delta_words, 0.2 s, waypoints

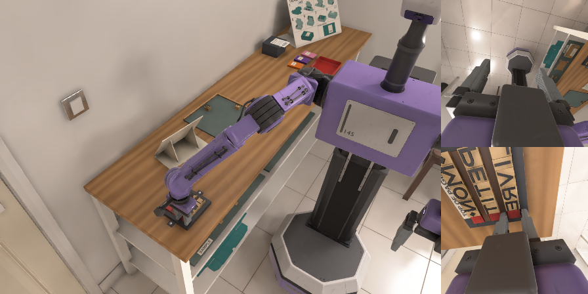R -132 997 639, 0 100 0, 82 0 -58, 28. L 380 563 279, 0 100 0, -82 0 57, 94. Base. Camera 1033, 0 71 71, 100 0 0

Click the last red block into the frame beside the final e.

R up 7 L right 0 B500500500
